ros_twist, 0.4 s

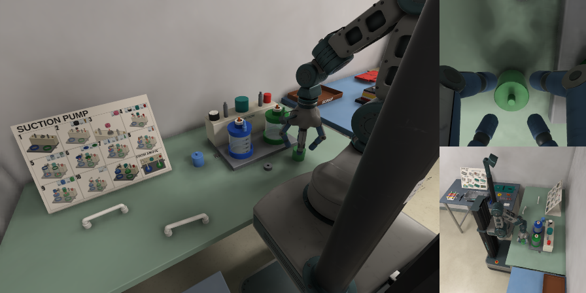R 314 -126 63, -1 0 -100, 71 -70 -1, 59, tips 0 -38 158, 40 0 157, 0 40 158, -40 0 158. Base. Camera -130 376 534, 75 -30 -59, -43 -90 -9

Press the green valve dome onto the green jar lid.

twist: {linear: {x: -0.001, y: 0.002, z: -0.049}, angular: {x: 0.00, y: 0.00, z: 0.00}}
gripper: {position: 0.042}
thumb: {thumb_x: 0.000, thumb_y: 0.020, thumb_z: 0.000}
index: {index_x: -0.015, index_y: 0.000, index_z: 0.000}
middle: {middle_x: 0.000, middle_y: -0.015, middle_z: 0.000}
ring: {ring_x: 0.015, ring_y: 0.000, ring_z: 0.000}
cmd_vel: {linear: {x: 0.000, y: 0.000}, angular: {z: 0.000}}
